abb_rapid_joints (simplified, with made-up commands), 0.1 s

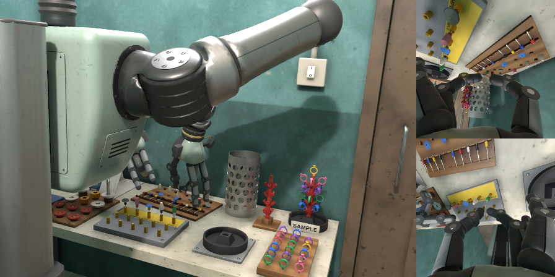R joints 120 36 -126 135 -47 -1 -72, 394 -92 135, 9 25 -96, -24 -93 -27, 2, tips 0 -11 145, 23 79 145, 0 9 146, -23 79 145. L joints 105 41 -118 124 -41 -8 17, 477 54 112, 21 -43 -88, 88 48 -3, 12, tips 0 16 129, 23 -102 129, 0 -14 131, -23 -103 129. Torso joints 719. Base. Camera -531 -540 500, 91 36 -22, 38 -92 5
T_ROB_R: MoveAbsJ [120.0,35.7,-125.8,135.5,-47.0,-0.8,-71.6], v10, fine, tool0;
T_ROB_R: g_MoveTo 2.4;
T_ROB_R: Set_thumb [0.0,-10.7,145.2];
T_ROB_R: Set_index [23.0,78.5,144.6];
T_ROB_R: Set_middle [0.0,9.3,146.2];
T_ROB_R: Set_ring [-23.0,78.8,145.0];
T_ROB_L: MoveAbsJ [104.6,40.7,-118.4,123.6,-40.8,-8.2,16.9], v10, fine, tool0;
T_ROB_L: g_MoveTo 12.0;
T_ROB_L: Set_thumb [0.0,15.7,128.8];
T_ROB_L: Set_index [23.0,-102.2,129.2];
T_ROB_L: Set_middle [0.0,-14.0,131.0];
T_ROB_L: Set_ring [-23.0,-102.7,129.2];
Set_torso [719.5];
Set_base [0.0,0.0,0.0];

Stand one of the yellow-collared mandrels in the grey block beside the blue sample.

T_ROB_R: MoveAbsJ [118.8,22.2,-124.5,133.8,-54.2,2.6,-51.5], v600, fine, tool0;
T_ROB_R: g_MoveTo 0.0;
T_ROB_R: Set_thumb [0.0,-0.8,140.8];
T_ROB_R: Set_index [23.0,79.1,144.5];
T_ROB_R: Set_middle [0.0,-2.7,141.0];
T_ROB_R: Set_ring [-23.0,78.4,145.1];
T_ROB_L: MoveAbsJ [105.1,32.3,-117.7,118.1,-50.0,-8.2,36.5], v400, fine, tool0;
T_ROB_L: g_MoveTo 11.9;
T_ROB_L: Set_thumb [0.0,15.9,129.1];
T_ROB_L: Set_index [23.0,-102.2,129.1];
T_ROB_L: Set_middle [0.0,-14.6,130.3];
T_ROB_L: Set_ring [-23.0,-102.7,129.4];
Set_torso [718.2];
Set_base [0.0,-0.1,0.0];
